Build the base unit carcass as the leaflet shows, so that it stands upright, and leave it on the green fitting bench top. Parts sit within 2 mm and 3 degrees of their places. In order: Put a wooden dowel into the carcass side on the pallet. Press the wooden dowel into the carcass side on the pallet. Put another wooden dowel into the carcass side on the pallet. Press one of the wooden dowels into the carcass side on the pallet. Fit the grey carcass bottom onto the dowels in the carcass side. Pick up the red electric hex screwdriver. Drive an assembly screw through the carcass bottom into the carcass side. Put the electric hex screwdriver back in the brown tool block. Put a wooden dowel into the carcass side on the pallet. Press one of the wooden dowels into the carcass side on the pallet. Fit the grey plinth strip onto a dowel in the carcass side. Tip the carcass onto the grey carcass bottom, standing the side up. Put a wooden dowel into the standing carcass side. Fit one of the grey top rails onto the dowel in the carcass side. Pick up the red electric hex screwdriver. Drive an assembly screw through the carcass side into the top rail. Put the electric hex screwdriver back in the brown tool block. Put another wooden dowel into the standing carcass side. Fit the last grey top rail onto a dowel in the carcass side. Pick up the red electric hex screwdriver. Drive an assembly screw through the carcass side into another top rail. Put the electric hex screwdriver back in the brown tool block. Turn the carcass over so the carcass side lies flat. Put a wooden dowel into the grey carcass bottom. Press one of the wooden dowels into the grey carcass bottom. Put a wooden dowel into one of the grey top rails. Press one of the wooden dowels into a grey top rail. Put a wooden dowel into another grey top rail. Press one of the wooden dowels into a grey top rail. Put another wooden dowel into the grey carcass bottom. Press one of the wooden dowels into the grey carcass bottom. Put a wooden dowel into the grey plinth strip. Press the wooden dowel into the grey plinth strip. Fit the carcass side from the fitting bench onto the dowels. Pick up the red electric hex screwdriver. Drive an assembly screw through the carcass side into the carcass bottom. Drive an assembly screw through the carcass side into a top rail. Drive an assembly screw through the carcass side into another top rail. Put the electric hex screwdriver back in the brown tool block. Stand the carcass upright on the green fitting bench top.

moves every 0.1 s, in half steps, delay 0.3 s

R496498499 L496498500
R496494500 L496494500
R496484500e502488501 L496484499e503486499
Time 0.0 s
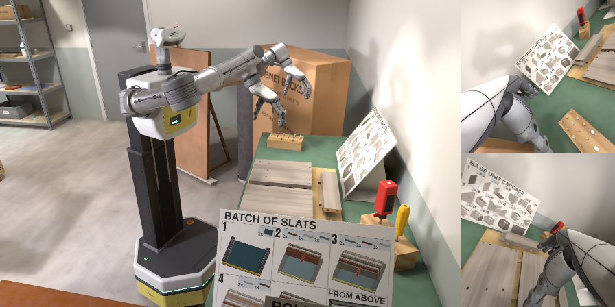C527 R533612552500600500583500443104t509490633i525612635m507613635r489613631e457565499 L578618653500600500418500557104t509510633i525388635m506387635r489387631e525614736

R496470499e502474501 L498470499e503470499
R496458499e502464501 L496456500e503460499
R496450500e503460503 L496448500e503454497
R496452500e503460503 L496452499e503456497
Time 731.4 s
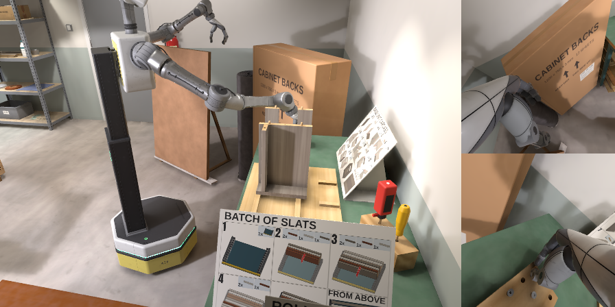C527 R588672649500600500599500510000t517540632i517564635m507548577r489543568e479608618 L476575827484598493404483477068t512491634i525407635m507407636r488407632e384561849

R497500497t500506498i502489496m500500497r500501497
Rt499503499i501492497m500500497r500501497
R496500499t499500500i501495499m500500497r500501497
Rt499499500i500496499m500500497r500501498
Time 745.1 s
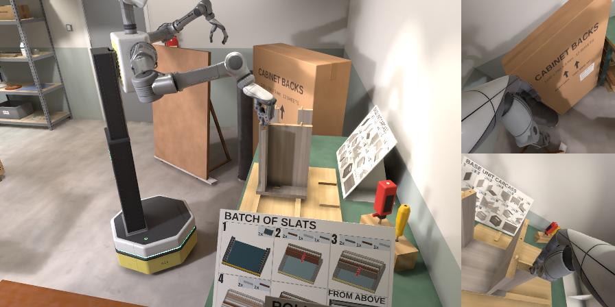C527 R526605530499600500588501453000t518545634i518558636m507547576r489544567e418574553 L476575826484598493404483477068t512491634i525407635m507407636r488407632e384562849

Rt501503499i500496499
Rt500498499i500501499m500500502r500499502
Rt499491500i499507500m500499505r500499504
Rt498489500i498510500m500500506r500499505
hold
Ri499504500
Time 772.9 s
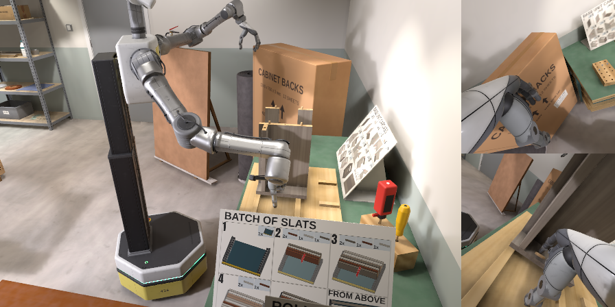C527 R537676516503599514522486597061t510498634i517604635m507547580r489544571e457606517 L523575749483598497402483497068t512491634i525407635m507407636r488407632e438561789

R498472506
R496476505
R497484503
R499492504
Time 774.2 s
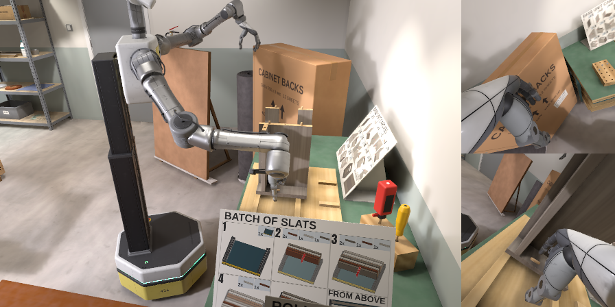C527 R537671517503599514522486597048t511507633i516595635m507547580r489544571e455604515 L523574749483598497402483497068t512491634i525407635m507407636r488407632e438561789

Rt502510495i501491495
Rt502509498i501490498
Ri501490500
Ri501490500
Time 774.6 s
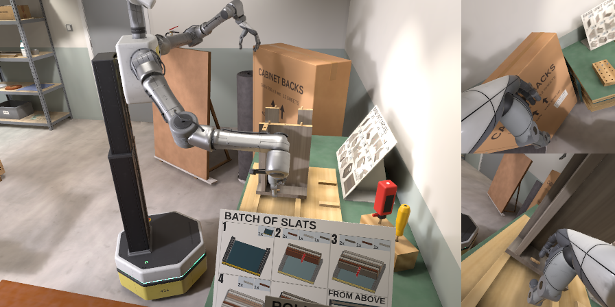C527 R537671517503599514522486597028t515520623i517581624m507547580r489544571e455604515 L523574749483598497402483497068t512491634i525407635m507407636r488407632e438561789

Rt501502500i501495500
Rt501504500i501496500
Ri500498500
Rt501505500
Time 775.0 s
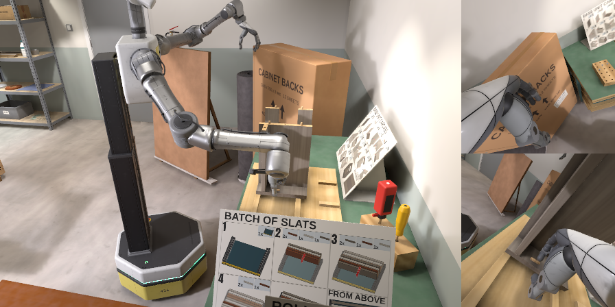C527 R537671517503599514522486597016t516526622i518570624m507547580r489544571e455604515 L523574749483598497402483497068t512491634i525407635m507407636r488407632e438561789

Rt501505500
Rt500504499i501495498r500500499
Rt500501500i500500499r501500500
Rt500501500i500501500r500500501
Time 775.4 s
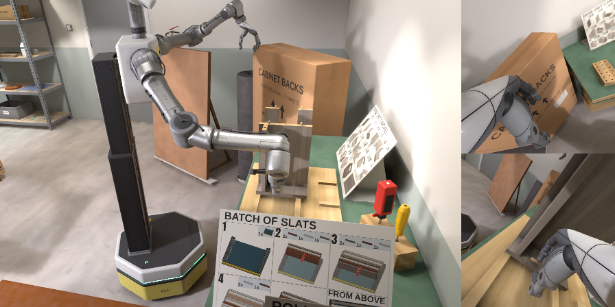C527 R537671517503599514522486597010t517532622i518568624m507547580r489544571e455604515 L523574749483598497402483497068t512491634i525407635m507407636r488407632e438561789

Rr500500501
hold
R496498505500498500500
R497498507
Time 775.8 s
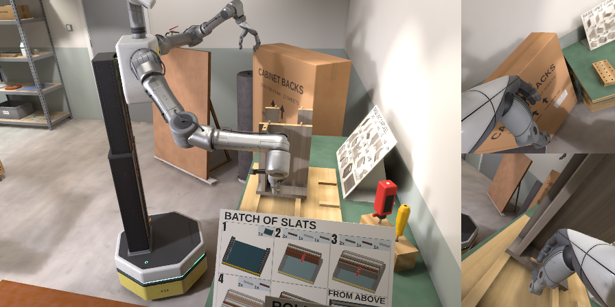C527 R537671517503599514522486597008t517534622i518568623m507547580r489544572e455604515 L523574749483598497402483497068t512491634i525407635m507407636r488407632e438561789

R499500508500498500500
R501500509500496500500
R500498511500496500500
R498498510498496499500
R496500509
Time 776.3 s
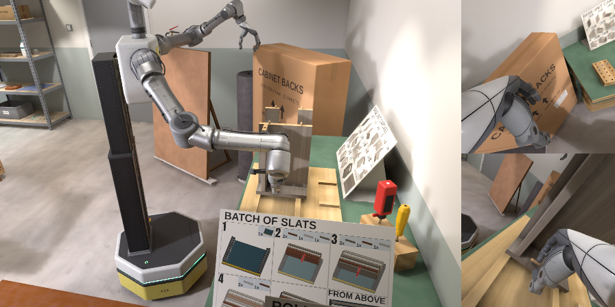C527 R537671518503599514520486597008t517534622i518568623m507547580r489544572e456604516 L523574749483598497402483497068t512491634i525407635m507407636r488407632e438561789

R496500509500498500500
R499500508500496500500
R501500509500496500500
R498500510500496500500
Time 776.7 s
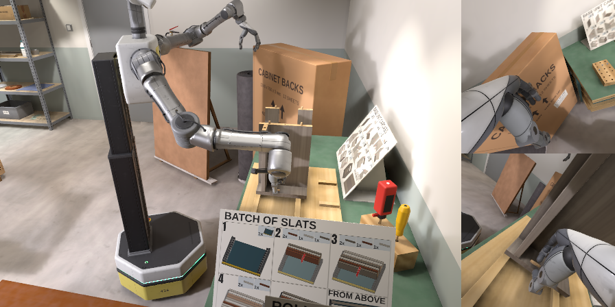C527 R537672520502599513518487597008t517534622i518568623m507547580r489544572e456605516 L523574749483598497402483497068t512491634i525407635m507407636r488407632e438561789

R498498510
R498498510498496499500
R496498509
R498498510500498500500
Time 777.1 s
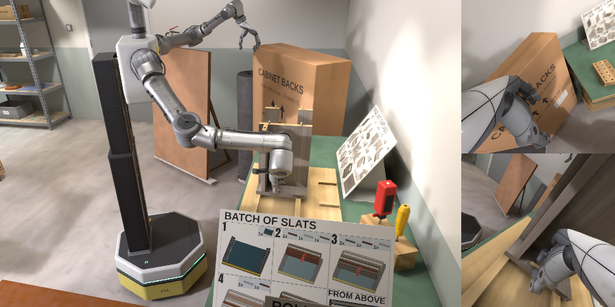C527 R538672521502599513515486598008t517534622i518568623m507547580r489544572e457605517 L523575749483598497402483497068t512491634i525407635m507407636r488407632e438561789

R499498508500496500500
R499500508
R499500508500496500500
R498498510
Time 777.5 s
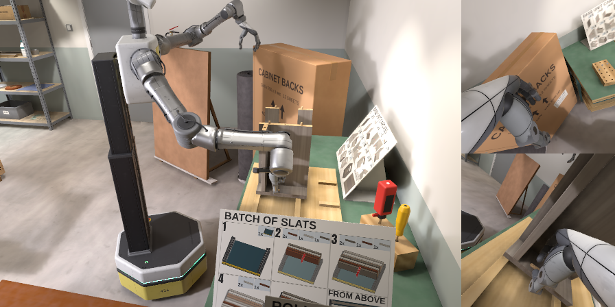C527 R538673523502599513513487598008t517534622i518568623m507547580r489544572e458606518 L523574749483598497402483497068t512491634i525407635m507407636r488407632e438561789

R498498510498498499500
hold
hold
hold
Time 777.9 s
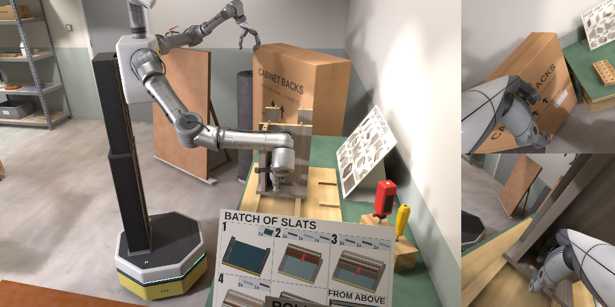C527 R538673525501599513510487599008t517534622i518568623m507547580r489544572e458606518 L523575749483598497402483497068t512491634i525407635m507407636r488407632e438561789

hold
hold
R499506504
R500512506
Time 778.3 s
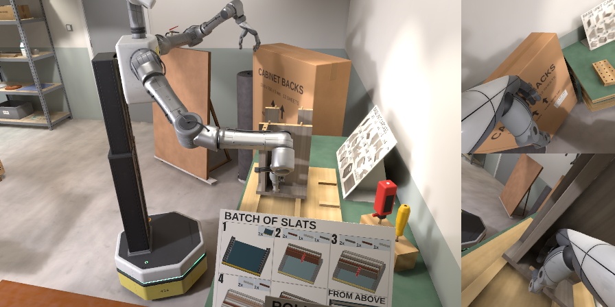C527 R538673525501599512510488599007t517534622i518567623m507547580r489544572e458606518 L523574749483598497402483497068t512491634i525407635m507407636r488407632e438561789

R499514508i499501501
R499512508i499502501
R500510506
R499508504
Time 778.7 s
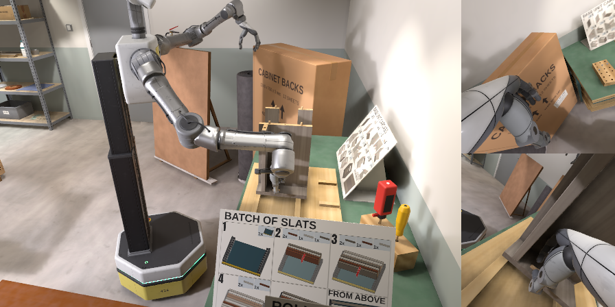C527 R538675525501599513510487599007t517534622i518567623m507547580r489544572e459607519 L523574748483598497402483497068t512491634i525407635m507407636r488407632e438561789

Ri499502500
hold
hold
Rt500502501i500496500
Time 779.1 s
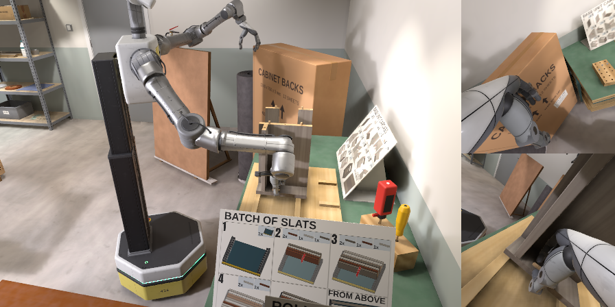C527 R538677525501599513510487599007t517534622i518567624m507547580r489544572e460608520 L523574749483598497402483497068t512491634i525407635m507407636r488407632e438561789

Rt501504501i501495500
Ri501495500
Rt501505500i501494500
Rt501506500i500495500
Ri500494500
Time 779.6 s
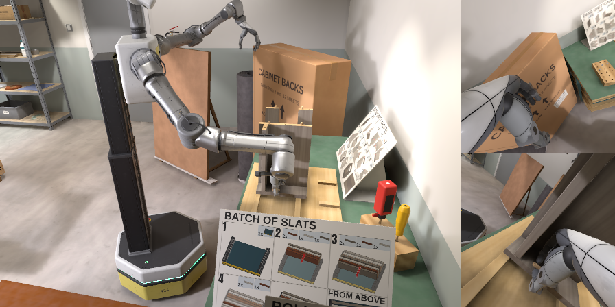C527 R538677525502599512510488599005t517535623i519564624m507547580r489544572e460608520 L523574749483598497402483497068t512491634i525407635m507407636r488407632e438561789

Rt501505500i501495500
Rt500501500i500498499
Rt500504498i501496497m499500499r500500498
Rt501505498i501496497m500500497r500500497
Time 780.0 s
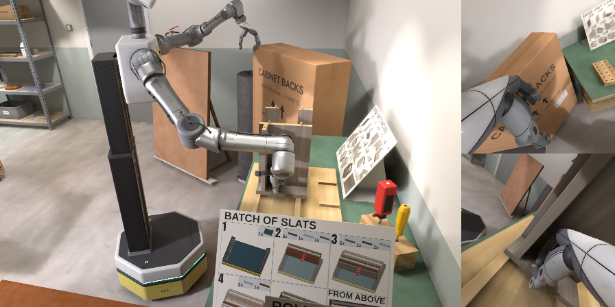C527 R539677526501599512510488599000t518540622i519559624m507547580r489544572e460608520 L523574749483598497402483497068t512491634i525407635m507407636r488407632e438561789

Rt501506498i501495497r500500497
Ri500496498m500500497r500500497
R496500500m500500497r500500497
Rm500500497r500500497
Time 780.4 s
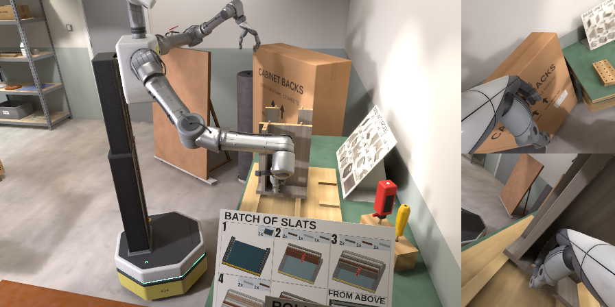C527 R539677526501599512510488599000t518540622i520557623m507547578r489544570e460608520 L523574749483598497402483497068t512491634i525407635m507407636r488407632e438561789

Rm500500497r500501497
hold
hold
hold
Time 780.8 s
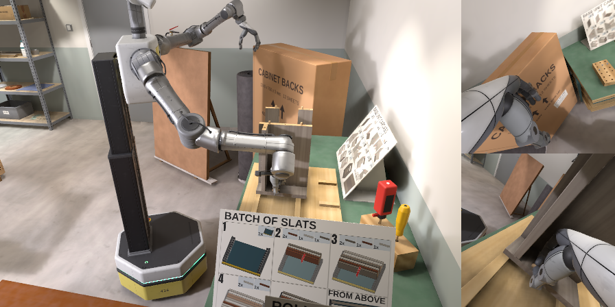C527 R539677526501599512510488599000t518540622i519557623m507547574r489544566e460608520 L523574749483598497402483497068t512491634i525407635m507407636r488407632e438561789

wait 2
R496494500
R496490500
R496486500i501495498m500500499r500501499
R497486501t501506498m500501498r500501498
R497490501t501507497i501494497m500500497r500501498
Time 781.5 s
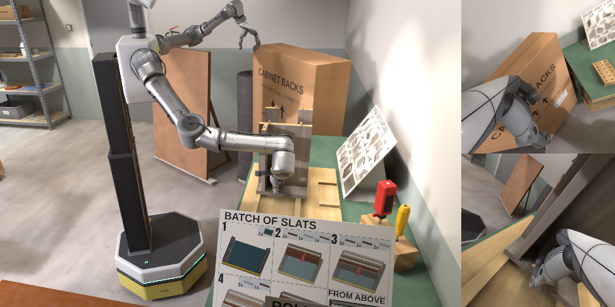C527 R538677526501599512510488599000t518540622i519558623m507547573r489545564e459608520 L523575749483598497402483497068t512491634i525407635m507407636r488407632e438561789

hold
Rm500501497r500501498
hold
hold
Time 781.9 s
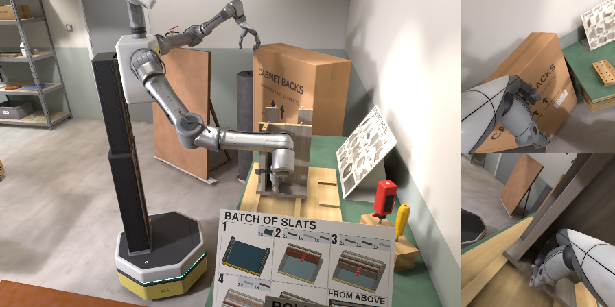C527 R538675525501599512510488599000t518540622i519557624m507548571r489546562e459607519 L523574749483598497402483497068t512491634i525407635m507407636r488407632e438561789

R495494496
R494490489
R493490484
R493492480
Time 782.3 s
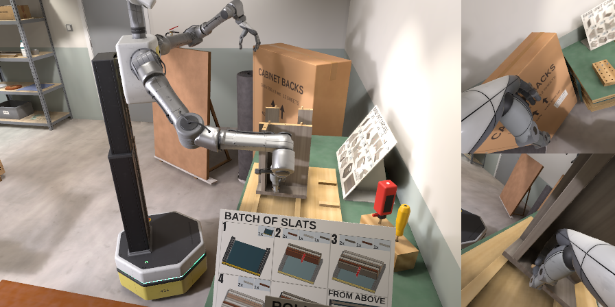C527 R538675525501599512510488599000t518540622i519557624m507549568r489547561e459607519 L523574749483598497402483497068t512491634i525407635m507407636r488407632e438561789

R491492473
R489494468
R490494466
R488494465
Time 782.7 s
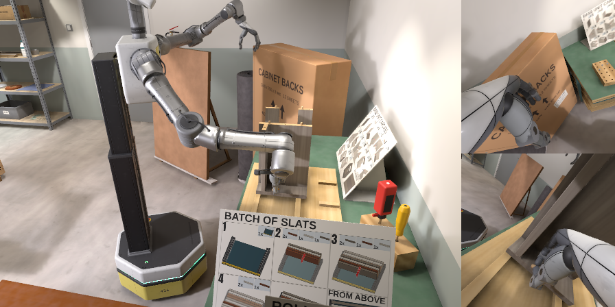C527 R537673520501599512510487599000t518540622i519557624m507549568r489547561e459605519 L523574749483598497402483497068t512491634i525407635m507407636r488407632e438561789

R488494465
R489494468
R490496470
R490496475
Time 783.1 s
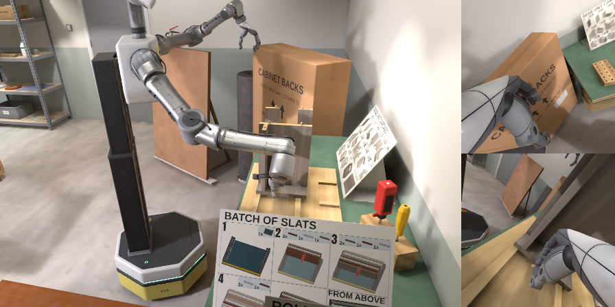C527 R535673512502599513510487599000t518540622i519557624m507549568r489547561e463603519 L523574749483598497402483497068t512491634i525407635m507407636r488407632e438561789

R492496486
hold
hold
hold
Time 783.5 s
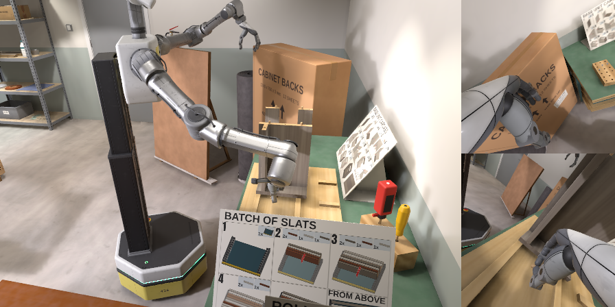C527 R534673506502599513510487599000t518540622i519557624m507549568r489547561e468599522 L523575749483598497402483497068t512491634i525407635m507407636r488407632e438561789

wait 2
R494494504
hold
R495496502
hold
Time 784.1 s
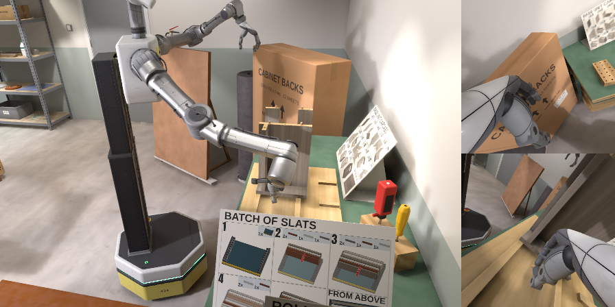C527 R534673506501599512510488599000t518540622i519557624m507549568r489547561e467600521 L523574749483598497402483497068t512491634i525407635m507407636r488407632e438561789

hold
R495472496
R494448489
R491434486
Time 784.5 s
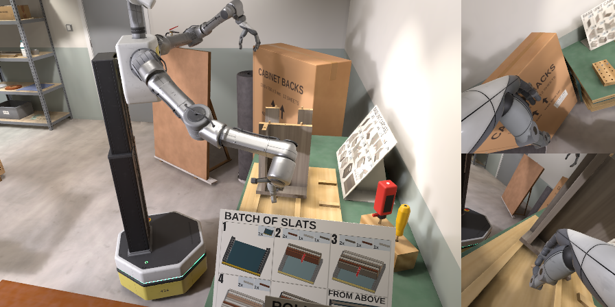C527 R534673506501599512510488599000t518540622i519557624m507549568r489547561e467600521 L523574749483598497402483497068t512491634i525407635m507407636r488407632e438561789

R491430486e492466477
R492444488e499468485
R494462493502500501500e506482496
R496480499
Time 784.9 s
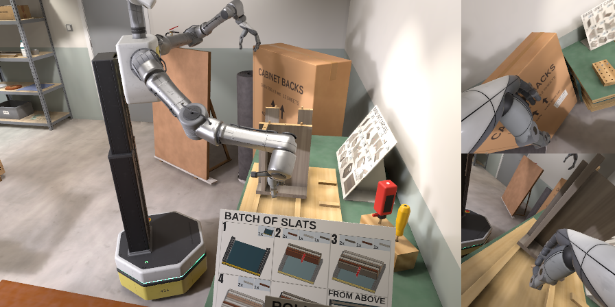C527 R533662503501599512510488599000t518540622i519557624m507549568r489547561e462595515 L523574749483598497402483497068t512491634i525407635m507407636r488407632e438561790

R497490501
hold
hold
B499500499
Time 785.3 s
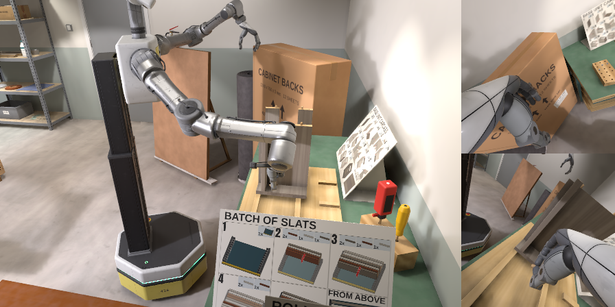C527 R533655501501599513510487599000t518540622i519557624m507549568r489547561e461592514 L523575749483598497402483497068t512491634i525407635m507407636r488407632e438561789

B494501491
B483504477
B471507462
B462510450
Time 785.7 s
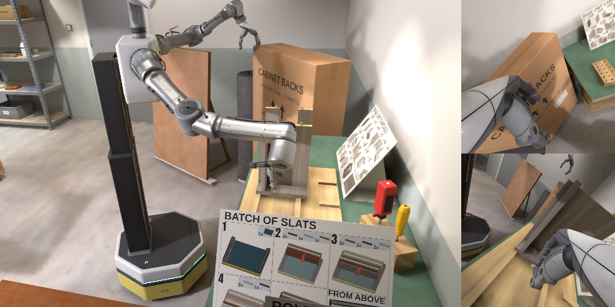C527 R532655501501599513510487599000t518540622i519557624m507549568r489547561e459592513 L523575748483598497402483497068t512491634i525407635m507407636r488407632e438561789

B455512440
B451513434
B450514433
B452514436
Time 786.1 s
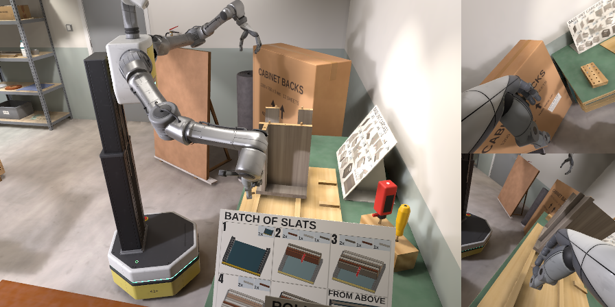C527 R498655483502599512523487597000t518540622i519557624m507549568r489547561e421592503 L521574729483598499402483510068t512491634i525407635m507407636r488407632e442561780

B458511443
B467508454
B477506468
B488503484
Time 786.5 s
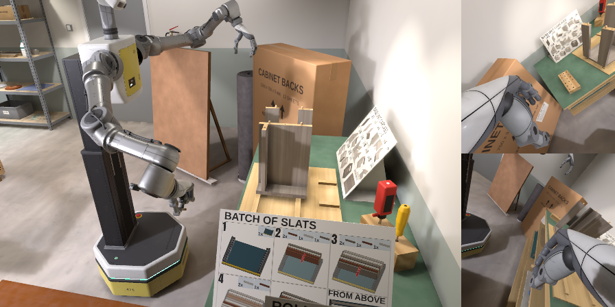C527 R441655465505599512541487590000t518540622i519557624m507549568r489547561e373592500 L513574702483598503406483529068t512491634i525407635m507407636r488407632e446561767

hold
hold
hold
hold
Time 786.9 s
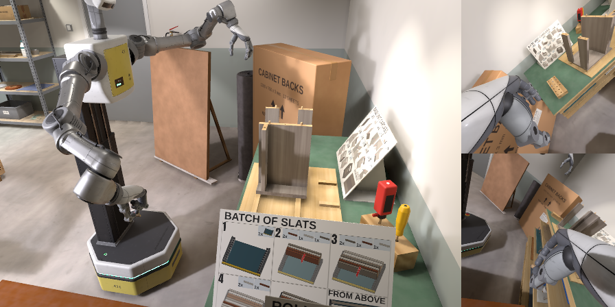C527 R417655461506599511549487586000t518540622i519557624m507549568r489547561e359592501 L508574692483598504409483537068t512491634i525407635m507407636r488407632e447561763

hold
hold
hold
hold
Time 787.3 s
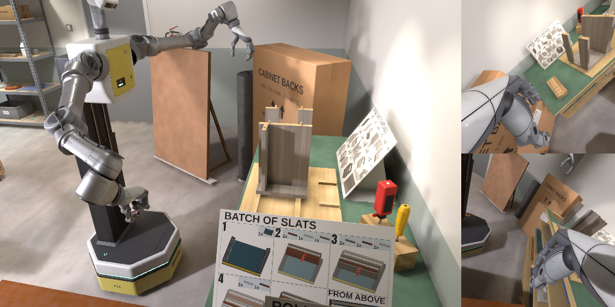C527 R418655461506599511549487586000t518540622i519557624m507549568r489547561e358592501 L509575691483598504409483537068t512491634i525407635m507407636r488407632e447561763

hold
R517486517509506504500 L501506475499506497500
R533472532519512507500 L502512445497510497500
R548466542525518512500 L506520423497514497500
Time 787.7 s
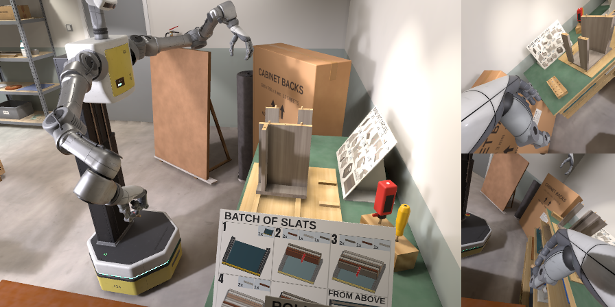C527 R418655461506599511549487586000t518540622i519557624m507549568r489547561e358592501 L509575692483598504409483537068t512491634i525407635m507407636r488407632e447561763

R557466548529520513500 L511522412498516495500
R558464550529520513500 L509524409498518495500
R555462551529520513500 L507522410496518494500
R551460550530520512500 L506522412496516494500
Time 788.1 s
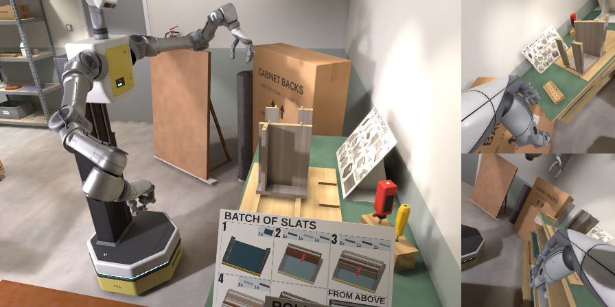C527 R427650468501597526558478578000t518540622i519557624m507549568r489547561e367591503 L510578678485599504412485545068t512491634i525407635m507407636r488407632e453565753

R553460553532522512500 L506522412496516494500
R554464553532522512500 L507522410497518492500
R555462551530520512500t501508497i501495498r500500499 L507522410497518492500
R554462549530520512500 L509522411496516494500
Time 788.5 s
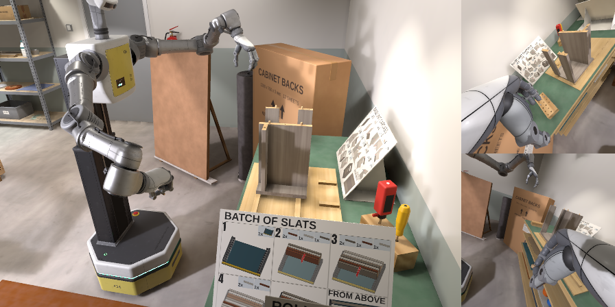C527 R439641479497588547572469562000t518540622i519557624m507549568r489547561e373592505 L513583657489599504418489556068t512491634i525407635m507407636r488407632e459569739

R553464551532522512500 L509524411496516494500
R554464549530522512500e509510505 L509524411494516493500
R555464545530522512500 L509522411494516493500
R559464542530522512500 L508520413496516494500
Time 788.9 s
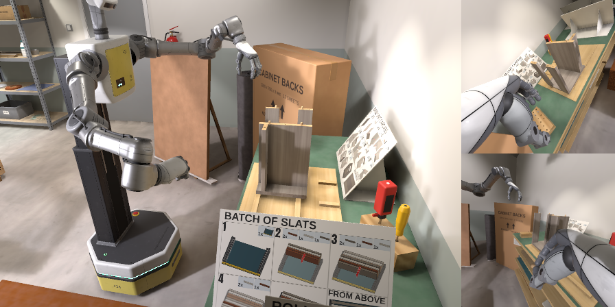C527 R452633491497574567584466542000t518541622i520558624m507549568r489547560e374595506 L516589637493600503426493567068t512491634i525407635m507407636r488407632e463572723

R562464539530522512500 L508520419497516492500
R564464535530522512500 L507516438496512494500
R564464533532522512500 L503512458497508497500
R565464532530522512500 L500504483497504497500
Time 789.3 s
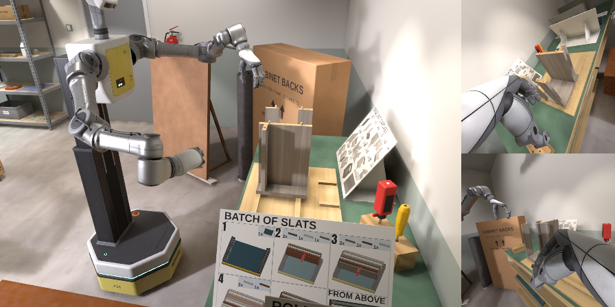C527 R466625501502557582592468520000t518541622i520558624m507549568r489547560e376597508 L518594616497600502435497576068t512491634i525407635m507407636r488407632e464573707

R566466530529522513500 L498498499
R566466528529522513500
R569464527530524512500
R569466527530524512500
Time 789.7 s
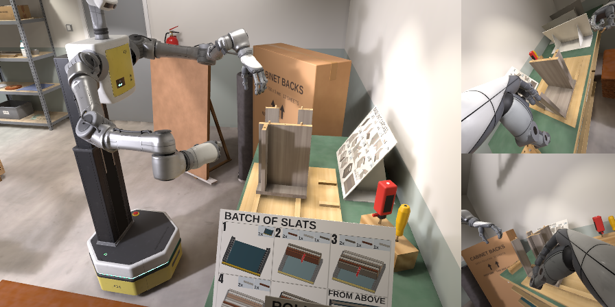C527 R481617507511537592597475499000t518541622i520558624m507549568r489547560e381599511 L520597608500600500439499579068t512491634i525407635m507407636r488407632e464574703

R567466526529524513500e526500510
R567464526529522513500
R567464526529524513500
R568466529529524513500
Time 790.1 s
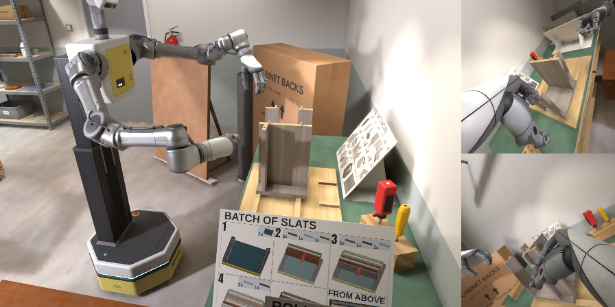C527 R497609513523517596597488479000t518541622i520558624m507549568r489547560e385600514 L520596608500600500439500579068t512491634i525407635m507407636r488407632e464574703

R566468530527522513500
R559474529524520511500
R547486529518516509500
R532500528511512504500
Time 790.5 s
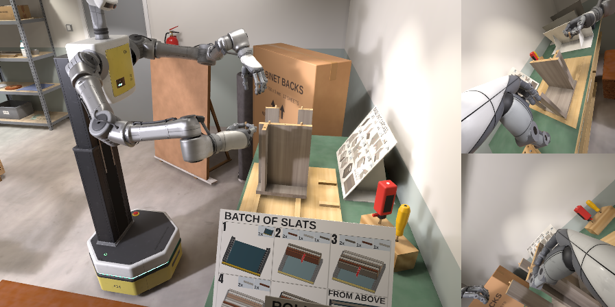C527 R513601518537498593593506463000t518541622i520558624m507549568r489547560e390600516 L520596608500600500439500579068t512491634i525407635m507407636r488407632e464574703

R521512528
R515522527e522506519
R511522528500502500500
R509522527
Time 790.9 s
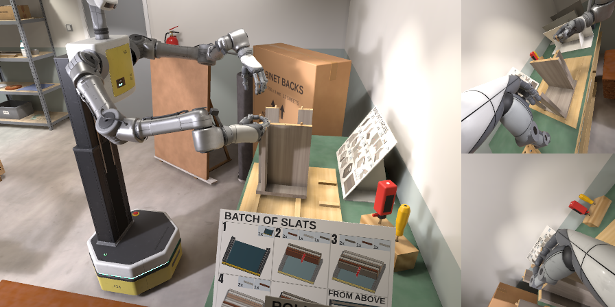C527 R524599524545489588589516456000t518541622i520558624m507549568r489547560e393601519 L520596608500600500439500579068t512491634i525407635m507407636r488407632e464574703

R508518524
R502508516
R499500508
hold
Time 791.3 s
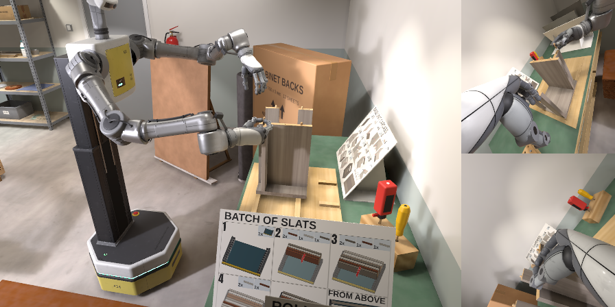C527 R527604529546489588588516456000t518541622i520558624m507549568r489547560e395603522 L520596608500600500439500579068t512491634i525407635m507407636r488407632e464574703

hold
hold
R497496503
hold
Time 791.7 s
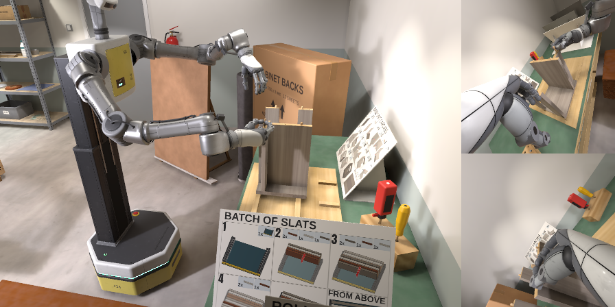C527 R527605530546489588588516455000t518541622i520558624m507549568r489547560e396604522 L520596608500600500439500579068t512491634i525407635m507407636r488407632e464574703

R496496500 L499498504
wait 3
R497498507503500499500
R498500510504500500500
R498502510505500498500
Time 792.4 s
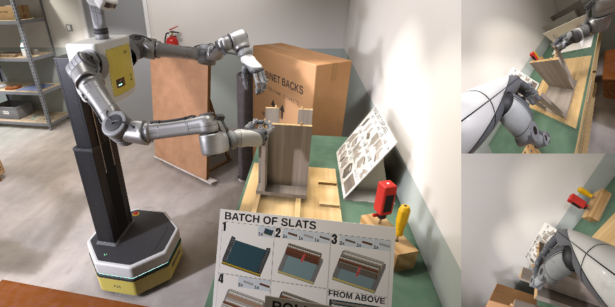C527 R527605530546489588588516455000t518541622i520558624m507549568r489547560e396603522 L520596608500600500439500579068t512491634i525407635m507407636r488407632e464574703

R496500509
R497500507503500499500
R498498506
hold
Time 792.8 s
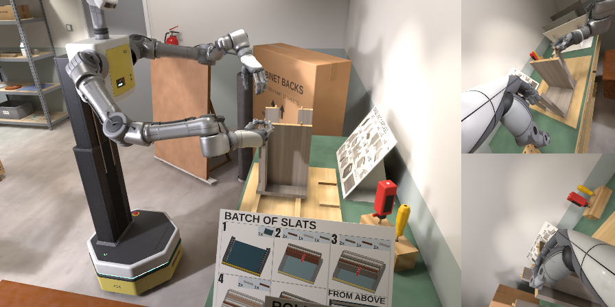C527 R527606531546486588588516456000t518541622i520558624m507549568r489547560e396605523 L520596608500600500439500579068t512491634i525407635m507407636r488407632e464574703

hold
R496496505
R495496507
R496498505
R496500505
